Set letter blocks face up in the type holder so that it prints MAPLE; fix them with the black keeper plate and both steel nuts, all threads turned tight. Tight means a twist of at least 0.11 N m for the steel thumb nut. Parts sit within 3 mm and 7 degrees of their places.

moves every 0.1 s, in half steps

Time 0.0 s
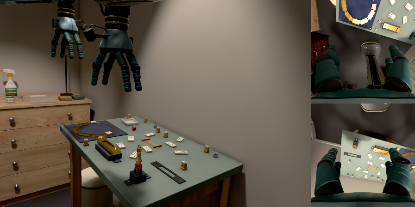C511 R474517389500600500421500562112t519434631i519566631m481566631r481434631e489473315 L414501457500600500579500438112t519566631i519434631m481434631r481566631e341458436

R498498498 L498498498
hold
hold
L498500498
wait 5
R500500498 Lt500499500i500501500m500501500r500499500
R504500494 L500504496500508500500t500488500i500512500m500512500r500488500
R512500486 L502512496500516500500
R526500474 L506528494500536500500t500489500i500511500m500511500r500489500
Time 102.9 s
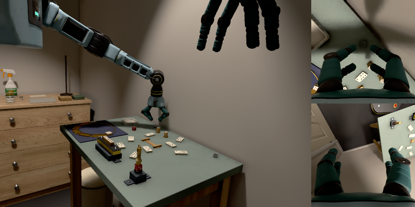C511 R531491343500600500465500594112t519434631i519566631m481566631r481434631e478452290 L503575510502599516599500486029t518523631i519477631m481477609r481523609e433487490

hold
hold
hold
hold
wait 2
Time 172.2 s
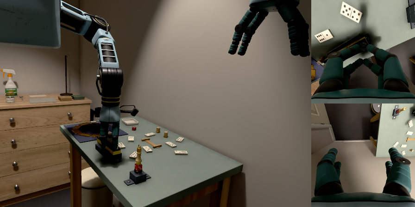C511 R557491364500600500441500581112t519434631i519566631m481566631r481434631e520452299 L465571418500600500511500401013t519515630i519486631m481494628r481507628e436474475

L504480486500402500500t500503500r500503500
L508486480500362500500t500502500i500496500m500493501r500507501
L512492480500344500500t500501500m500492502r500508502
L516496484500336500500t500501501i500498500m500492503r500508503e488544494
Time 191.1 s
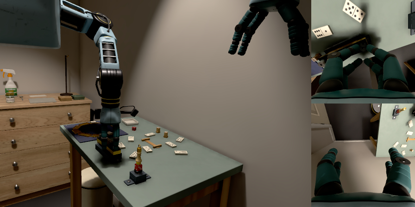C511 R557491364500600500441500581112t519434631i519566631m481566631r481434631e520452299 L465572418500600500518500402013t519514631i519485631m481492629r481509629e439471473

Li500509497
Lt500495498i500507498m500500501r500501500
Lt500496499i500505498m500498501r500502501
Lt500497499i500504499m500497501r500504501
Lt500498499i500503499r500502501
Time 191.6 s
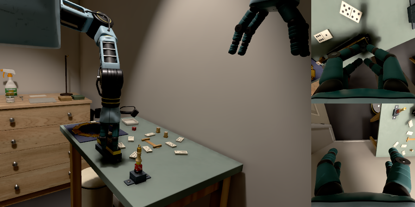C511 R557491364500600500441500581112t519434631i519566631m481566631r481434631e520452299 L465572418500600500512500401014t519515631i519485631m481491629r481510629e440470473

L498488500t500499500i500501500m500501500r500499500
L498478500500492498500t500501500i500499500m500501500r500499500
L500474492500454498500t500503500i500497500m500498500r500502500
L502480486500408500500t500505500i500496500m500496500r500504500
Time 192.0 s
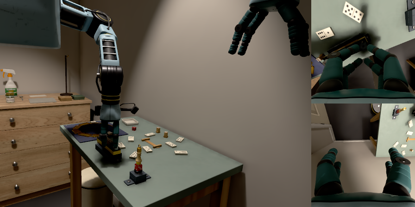C511 R557491364500600500441500581112t519434631i519566631m481566631r481434631e520452299 L465570418500600500517500401016t519516631i519484631m481491630r481510629e439469474

L506488482500370500500t500504500m500492501r500507501
L512494482500352500500t500502500m500492501r500507501e488540500
L516498484500344500500e490542496
L518500488500342498500m500496501r500504501e488542496
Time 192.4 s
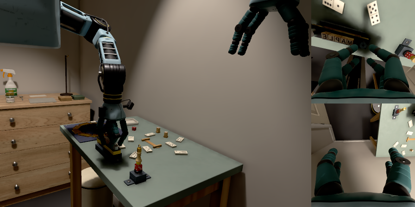C511 R557491364500600500441500581112t519434631i519566631m481566631r481434631e520452299 L467568415500600500578500437023t519520631i519481631m481483630r481517630e437475474

L520500492500342498500e486542498
L522500498500342498500e484542498
L522498502500342498500m500499500e482542498
L522500508500342498500e480538500
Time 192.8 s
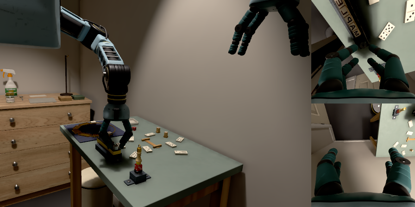C511 R557491364500600500441500581112t519434631i519566631m481566631r481434631e520452299 L471568414500600500596500527023t519520631i519481631m481481631r481519631e435481474

L518502512500342498500
L516508516500340500500
L512512520500340500500
L508516522500348498500
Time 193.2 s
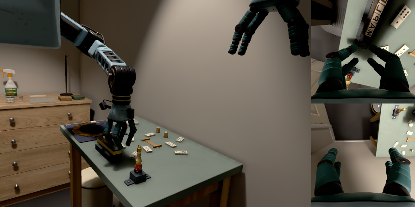C511 R557491364500600500441500581112t519434631i519566631m481566631r481434631e520452299 L474569417500600500543500590023t519520631i519481631m481481631r481519631e431488474

L502514518500388498500
hold
hold
hold
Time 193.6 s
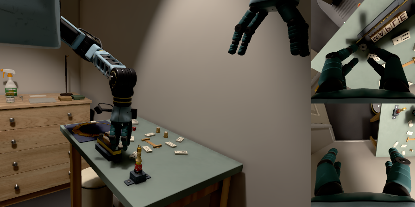C511 R557491364500600500441500581112t519434631i519566631m481566631r481434631e520452299 L475571419500600500507500600023t519520631i519481631m481481631r481519631e428492474

hold
hold
Lt500494500i500505500m500505500r500495500
hold
Lt500494500i500505500
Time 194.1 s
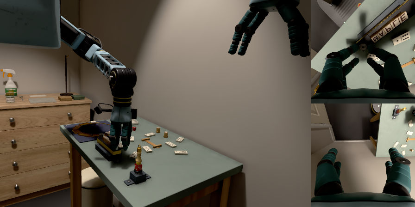C511 R557491364500600500441500581112t519434631i519566631m481566631r481434631e520452299 L475571419500600500506500600018t519517631i519483631m481482631r481517631e428492474

Lt500494500i500506500m500505500r500495500
Lt500499500i500501500m500505500r500495500
Lt500500499
L498500500m500505500r500495500
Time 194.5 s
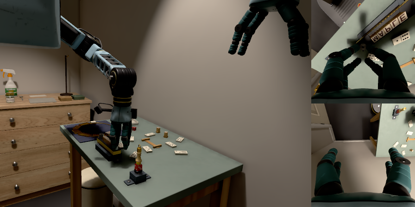C511 R557491364500600500441500581112t519434631i519566631m481566631r481434631e520452299 L475571419500600500506500600013t519514632i519485632m481489631r481511631e428492474

Lm500505500r500495500
Lm500505500r500495500
Lm500505500r500496500
Lt500494498i500510496m500507496r500493496
hold
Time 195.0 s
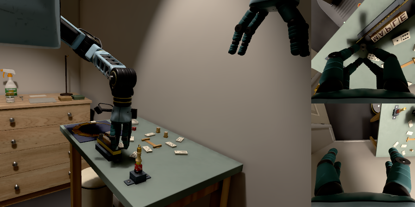C511 R557491364500600500441500581112t519434631i519566631m481566631r481434631e520452299 L475571419500600500506500600012t519514631i519486631m481494631r481506631e428492474

Lt500494498i500510496m500507496r500493496
Li500508498
Lt500496499i500507498m500508497r500492497
Li500507498m500509496r500491496
Lt500496499i500508497m500510495r500489495
Lt500496498i500509496m500512494r500488494
Lt500495498i500510496m500513494r500487494
Lt500494497i500511494m500514493r500486493
Lt500493497i500513494m500515492r500485492
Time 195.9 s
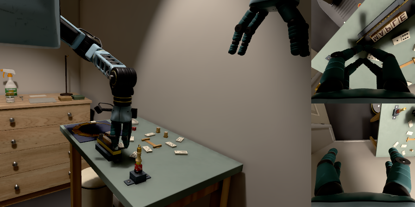C511 R557491364500600500441500581112t519434631i519566631m481566631r481434631e520452299 L475571418500600500506500600001t519509629i519492629m481494630r481505630e428492474

hold
Lt500492497i500515493m500517491r500483491
Lt500491496i500516492m500518490r500482490
L498506502t500490495i500517491m500519489r500481489
L496508502500504500500t500489495i500518490m500520488r500480488
L496510496500534500500i500520489m500521487r500479487e512492496
L494512492500568500500t500488494m500522486r500478486e518484496
L492512488500596500500t500487494i500522488m500523486r500477486e524478494
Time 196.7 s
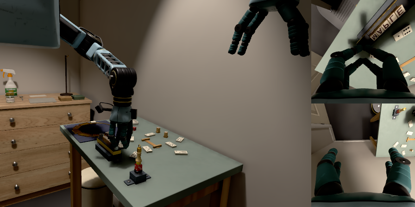C511 R557491364500600500441500581112t519434631i519566631m481566631r481434631e520452299 L475571418500600500519500598001t519509629i519492629m481495630r481505630e429491474

L490510486500610500500t500486493i500523487m500524485r500476485
L486510486500614498500t500485493i500524486m500525484r500475484
L484510488500616498500t500484492i500525485m500526483r500474483
L482510490498618498500i500526484m500527482r500473482
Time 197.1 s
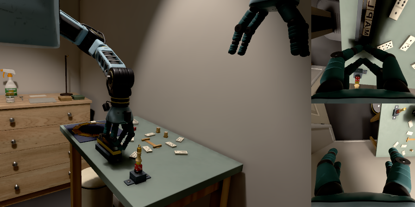C511 R557491364500600500441500581112t519434631i519566631m481566631r481434631e520452299 L473571415500600501570500571001t519509629i519492629m481495630r481505630e433487473

L480510492498618500500t499483491i500527483m500528481r500472481
L480510496500618500500t499482491i500528482m500529480r500471480
L480510498500612500500t499482490i500529481m500530479r500470479e518474498
L484510500500584500500t499481489i500530480m500531477r500469477e514480498
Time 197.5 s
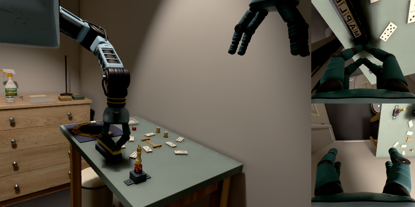C511 R556491364500600500441500581112t519434631i519566631m481566631r481434631e520452300 L471571414500600501598500518001t520509629i519492629m481495630r481505630e435483473

L490510502498552500500
Lt498480488i500531478m500532475r500468475
hold
hold
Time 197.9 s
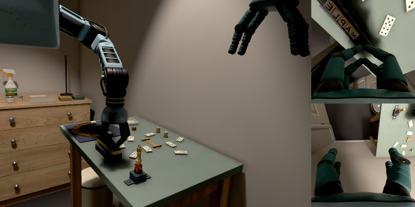C511 R556491364500600500441500581112t519434631i519566631m481566631r481434631e520452300 L470571414500600501600500496001t520509629i519492629m481495630r481505630e436481473

hold
L492510504498540500500
L486510506500572500500
L486510506500574500500
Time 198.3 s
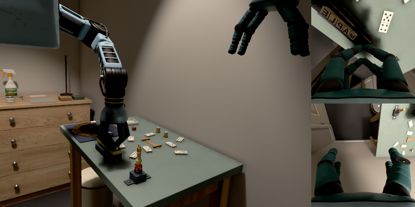C511 R556491364500600500441500581112t519434631i519566631m481566631r481434631e520452300 L469571414500600501597500477001t520509629i519492629m481495630r481505630e437480473

hold
L496510506498524500500
hold
hold
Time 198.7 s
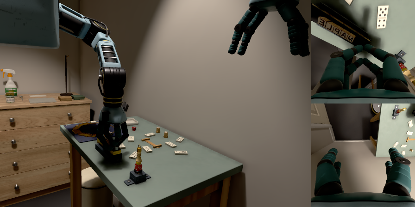C511 R556491364500600500441500581112t519434631i519566631m481566631r481434631e520452300 L468571414500600501593500463001t520509629i519492629m481495630r481505630e437478473

hold
L498508502t499480489i500530479m500532476r500468476
L498506502t499486493i500522487m500523485r500477485
L498502500t499500499i500504497m500503496r500497496
L498496502t499509502i500490502m500487501r500513501
L498488500t499511502i500487502m500486501r500514501
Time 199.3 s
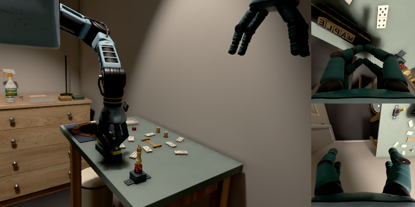C511 R557491364500600500441500581112t519434631i519566631m481566631r481434631e520453300 L468571414500600500593500462002t520510628i519492628m481492629r481507629e437478473

L498478500t499512503i500485503m500488502
L496472500t499505501i500492501r500507501
L496470500t499501501i500498501
L496478500t500499500i500501500
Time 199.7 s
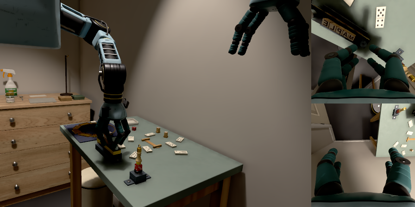C511 R557491364500600500441500581112t519434631i519566631m481566631r481434631e520452299 L468567414500600500592500462025t518521631i519479631m481481631r481519631e437476474

hold
hold
hold
hold
L492500508
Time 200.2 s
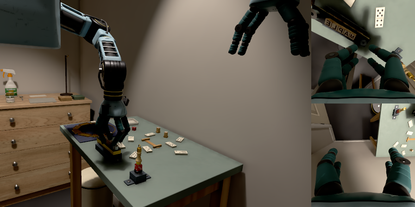C511 R557491364500600500441500581112t519434631i519566631m481566631r481434631e520452299 L468566414500600500592500462023t519520631i519480631m481481631r481519631e437476475

L484500518
L470500538e474484528
L457500558500502500500
L439500581
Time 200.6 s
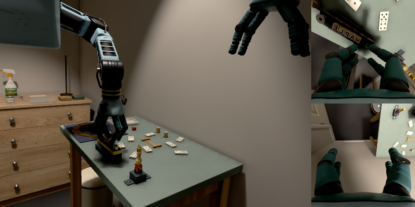C511 R557491364500600500441500581112t519434631i519566631m481566631r481434631e520452299 L466566417500600500592500462023t519520631i519480631m481481631r481519631e433474478

L429500597
L427502597500502500500
L433502587
L449506567e420494539
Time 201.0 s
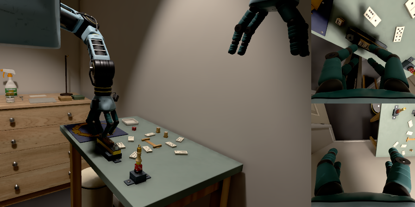C511 R557491365500600500441500581112t519434631i519566631m481566631r481434631e520452299 L454566433501600500592499461023t519520631i519480631m481481631r481519631e420470488

L464506546e442504523
L478506526e462510512
L488504514
hold
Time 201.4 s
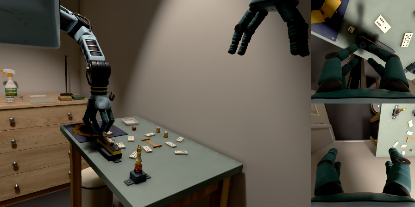C511 R557491364500600500441500581112t519434631i519566631m481566631r481434631e520452299 L450567439501600500592499460023t519520631i519480631m481481631r481519631e412470491

L496502502
hold
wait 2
L498508496
L498514494500502500500
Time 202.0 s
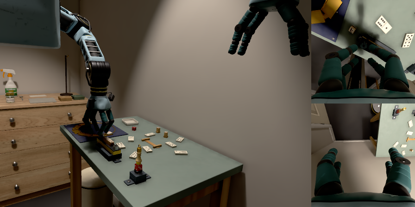C511 R557491364500600500441500581112t519434631i519566631m481566631r481434631e520452299 L450567439500600500592500461023t519520631i519480631m481481631r481519631e412471491

L498518494
L498518496
L498516498500500500500
L498514500
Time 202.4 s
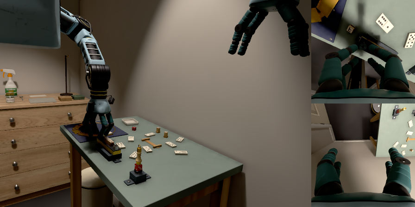C511 R557491364500600500441500581112t519434631i519566631m481566631r481434631e520452299 L450570438500600500592500460023t519520631i519480631m481481631r481519631e413473490

hold
hold
hold
hold
Lt500495500i500505500m500504500r500496500
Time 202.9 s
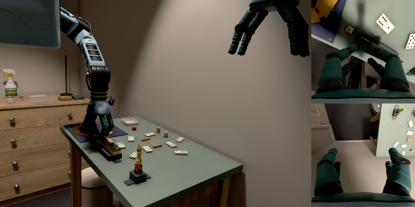C511 R557491364500600500441500581112t519434631i519566631m481566631r481434631e520452299 L450571439500600500592500460023t519520631i519480631m481481631r481519631e413473490

hold
Lt500495500i500505500m500504500r500495500
Lt500496498i500506498m500506498r500494498
Lt500491496i500514494m500513495r500487495
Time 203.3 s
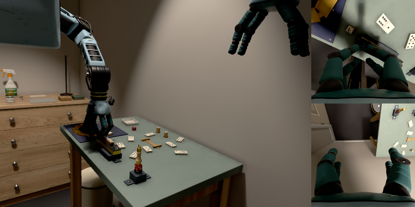C511 R557491364500600500441500581112t519434631i519566631m481566631r481434631e520452299 L450571439500600500592500460014t519515631i519484631m481487630r481513630e413473490

Lt500486494i500522490m500520491r500480491
L496500500500508500500r500484492
L490500504500550500500e490504502
L484500508500598500500i500519491m500510495r500490495e478506506
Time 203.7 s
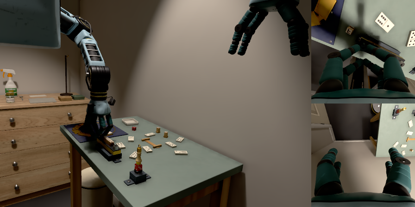C511 R557491364500600500441500581112t519434631i519566631m481566631r481434631e520452299 L450571439500600500589500455012t519514630i519486630m481494627r481506627e413473490

L482500514500638500500t500489496i500518492m500508496r500492496e466508510
L482500520500658500500i500517493m500507497r500493497e466508508
L488500524500664500500t500490496i500516493r500494497e472500508
L492500526500668500500t500491497i500515494m500506498e474498508
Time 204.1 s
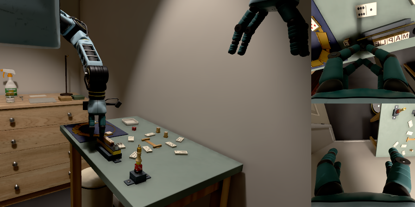C511 R557491364500600500441500581112t519434631i519566631m481566631r481434631e520452299 L447571442500600500522500403012t519514630i519486630m481494628r481506627e408475491

L498500526500668500500r500495498e482494506
L504500526500668500500i500514494m500505498e486496504
L510500524500668500500t499492497i500514495r500496498e496494502
L516500522500668500500i500513495m500503498r500496498e500494502
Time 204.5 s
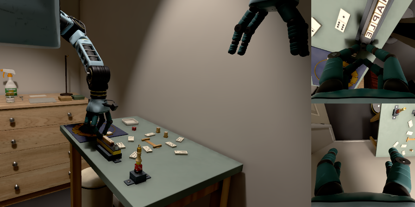C511 R557491365500600500441500581112t519434631i519566631m481566631r481434631e520452299 L448571445500600500447500415012t519514630i519486630m481494628r481506628e406474492

L520500516500668500500t499493498i500512496m500502499r500497499e512490500
L522498512500668500500i500511496r500498499e516492498
L524500506500668500500e528486496
L524500500500660500500t500493497i500510496m500502499e536482494
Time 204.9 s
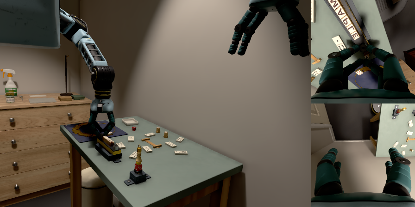C511 R557491364500600500441500581112t519434631i519566631m481566631r481434631e520452299 L452571447500600500400500499013t518515631i519486631m481493628r481507628e408472492

L518500498500620500500t500494498i500509497m500501500r500499500
Li500508497
Li500509497
hold
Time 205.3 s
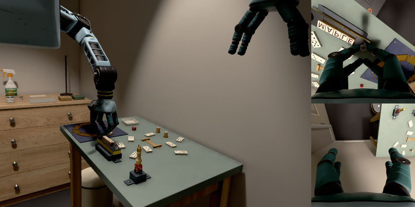C511 R557491364500600500441500581112t519434631i519566631m481566631r481434631e520452299 L454571447500600500408500539013t518515631i519486631m481493628r481507628e412470491

Li500508497
hold
Lt500496499i500506498m500500499r500500499
L498498500t500499500i500502500m500500499r500500499
Lt500501500i500499500m500499500r500501500
Lt500503500i500497500m500497501r500503501
Lt500504500i500496500m500496501r500504501
hold
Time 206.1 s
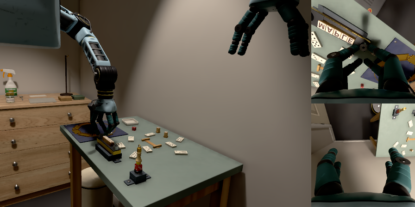C511 R557491364500600500441500581112t519434631i519566631m481566631r481434631e520452299 L454571447500600500408500540018t519517631i519484631m481491628r481509628e412470491

Lt500501500m500494501r500506501
Lm500493502r500507502
L496498500500494500500m500493502r500507502
L490488502500454500500
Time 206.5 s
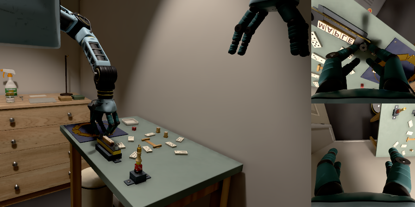C511 R557491364500600500441500581112t519434631i519566631m481566631r481434631e520452299 L454571447500600500408500539022t519519631i519481631m481484630r481516630e412470491

L482480502500406500500m500497501
L476480500500366498500r500502500
L472486498500348498500
L472494492500340500500m500499500r500501500
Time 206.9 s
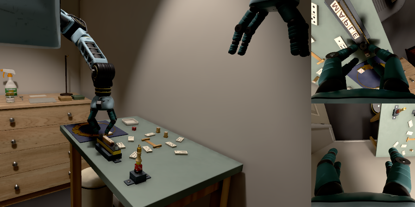C511 R557491364500600500441500581112t519434631i519566631m481566631r481434631e520452299 L451569447500600500401500483022t519519631i519481631m481481631r481519631e405472493

L476498488500338500500
L480500484500338500500
L484500480500338500500e476534494
L488500476500338500500e482534492
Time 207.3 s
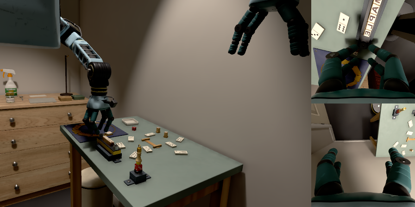C511 R557491364500600500441500581112t519434631i519566631m481566631r481434631e520452299 L448568445500600500449500414022t519519631i519481631m481481631r481519631e399478492

L492500474500338500500e488534490
L498500474500338500500
L504500476502338500500
L510500478502338498500
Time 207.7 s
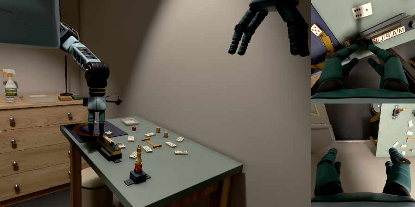C511 R557491364500600500441500581112t519434631i519566631m481566631r481434631e520452299 L448568441500600500532500405022t519519631i519481631m481481631r481519631e398484491

L512502480502342498500
L512512486500374498500
L508522490500410500500
L504520496500450500500
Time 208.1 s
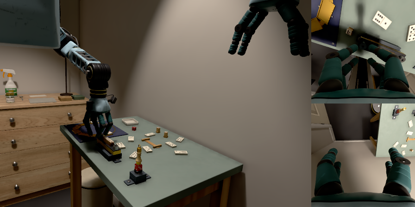C511 R557491364500600500441500581112t519434631i519566631m481566631r481434631e520452299 L450570439500600500587500451022t519519631i519481631m481481631r481519631e397490488

hold
hold
hold
hold
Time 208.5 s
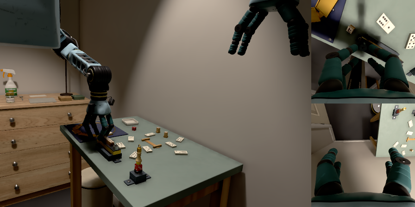C511 R557491364500600500441500581112t519434631i519566631m481566631r481434631e520452299 L450571439500600500592500460022t519519631i519481631m481481631r481519631e397491487

hold
L498500500t500495500i500505500m500505500r500496500
hold
Lr500496500
Lt500496498i500506498m500505498r500495498
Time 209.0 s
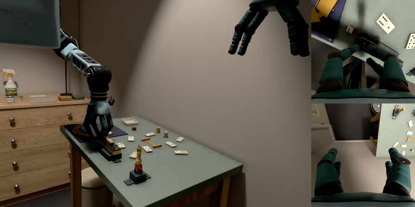C511 R557491364500600500441500581112t519434631i519566631m481566631r481434631e520452299 L450571439500600500592500460015t519516631i519484631m481485631r481516631e397491487

Lt500491496i500514494m500513495r500487495
Lt500487494i500520491m500518492r500482492
L494500502500526500500t500489496i500518492m500514494r500487494
L488498506500574500500t500489496i500518492e506476512
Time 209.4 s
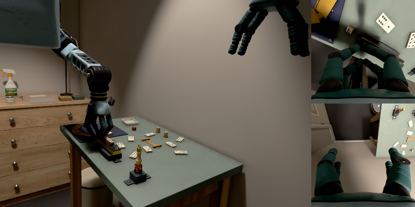C511 R557491364500600500441500581112t519434631i519566631m481566631r481434631e520452299 L450572439500600500589500455012t519514630i519486631m481494627r481506627e397491487

L484498512500620500500i500517493m500507497r500494497e508466516
L482498518500650500500t500491497i500516494m500505498r500495498e506458520
L486498522500662500500i500514494m500504498r500496498e508456518
L490498526500666500500t500492498i500513495r500497499e510456516
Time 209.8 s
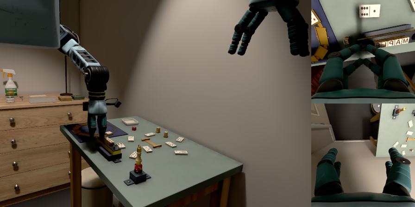C511 R557491364500600500441500581112t519434631i519566631m481566631r481434631e520452299 L448572441500600500533500406012t519514630i519485631m481494628r481507627e398486490

L496500526500668500500t500493498i500512496m500502499r500498500e516456514
L502500526500668500500t500494498i500511496m500501500r500499500
L508500526500668500500t500495498i500509497m500499500r500501500
L512498524500668500500t500496499i500507498m500497501r500502501
